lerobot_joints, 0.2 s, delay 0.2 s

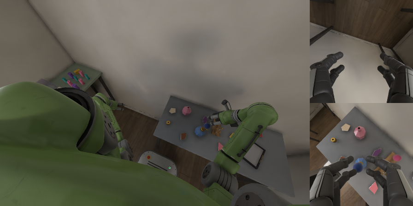R joints 14 -24 67 80 83 -149 102, 472 -201 231, 21 31 -93, 73 -68 -7, 29, tips 18 -25 146, 18 19 144, -18 19 144, -18 -19 144. L joints 54 -32 49 87 159 104 23, 343 478 100, 34 14 -93, -33 94 2, 89, tips 18 52 146, 18 -52 147, -18 -52 147, -18 51 147. Torso joints 757. Base. Camera 94 28 829, 48 21 -85, 40 -92 0
{"right_j1.pos": 13.7, "right_j2.pos": -24.2, "right_j3.pos": 67.2, "right_j4.pos": 79.5, "right_j5.pos": 83.2, "right_j6.pos": -148.6, "right_j7.pos": 101.7, "right_grip.pos": 23, "right_thumb_x.pos": 18.4, "right_thumb_y.pos": -25.2, "right_thumb_z.pos": 145.6, "right_index_x.pos": 18.4, "right_index_y.pos": 19.4, "right_index_z.pos": 144.3, "right_middle_x.pos": -18.4, "right_middle_y.pos": 19.4, "right_middle_z.pos": 144.3, "right_ring_x.pos": -18.4, "right_ring_y.pos": -19.5, "right_ring_z.pos": 144.3, "left_j1.pos": 54.3, "left_j2.pos": -31.8, "left_j3.pos": 49.4, "left_j4.pos": 87.2, "left_j5.pos": 158.7, "left_j6.pos": 104.0, "left_j7.pos": 23.1, "left_grip.pos": 70, "left_thumb_x.pos": 18.4, "left_thumb_y.pos": 52.5, "left_thumb_z.pos": 146.5, "left_index_x.pos": 18.4, "left_index_y.pos": -52.2, "left_index_z.pos": 147.0, "left_middle_x.pos": -18.4, "left_middle_y.pos": -52.2, "left_middle_z.pos": 147.0, "left_ring_x.pos": -18.4, "left_ring_y.pos": 51.2, "left_ring_z.pos": 147.0, "t1.pos": 757.2, "forward.pos": 0.0, "left.pos": 0.0, "turn_left.pos": 0.0}

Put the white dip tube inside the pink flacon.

{"right_j1.pos": 18.3, "right_j2.pos": -16.6, "right_j3.pos": 64.8, "right_j4.pos": 74.3, "right_j5.pos": 74.5, "right_j6.pos": -145.1, "right_j7.pos": 108.6, "right_grip.pos": 31, "right_thumb_x.pos": 18.4, "right_thumb_y.pos": -27.7, "right_thumb_z.pos": 147.0, "right_index_x.pos": 18.4, "right_index_y.pos": 28.1, "right_index_z.pos": 147.0, "right_middle_x.pos": -18.4, "right_middle_y.pos": 28.1, "right_middle_z.pos": 147.0, "right_ring_x.pos": -18.4, "right_ring_y.pos": -28.2, "right_ring_z.pos": 147.0, "left_j1.pos": 44.3, "left_j2.pos": -32.4, "left_j3.pos": 47.5, "left_j4.pos": 88.0, "left_j5.pos": 155.5, "left_j6.pos": 88.4, "left_j7.pos": 5.4, "left_grip.pos": 71, "left_thumb_x.pos": 18.4, "left_thumb_y.pos": 52.5, "left_thumb_z.pos": 146.1, "left_index_x.pos": 18.4, "left_index_y.pos": -52.9, "left_index_z.pos": 146.9, "left_middle_x.pos": -18.4, "left_middle_y.pos": -52.9, "left_middle_z.pos": 146.9, "left_ring_x.pos": -18.4, "left_ring_y.pos": 51.5, "left_ring_z.pos": 147.0, "t1.pos": 756.6, "forward.pos": 0.0, "left.pos": 0.1, "turn_left.pos": 0.0}
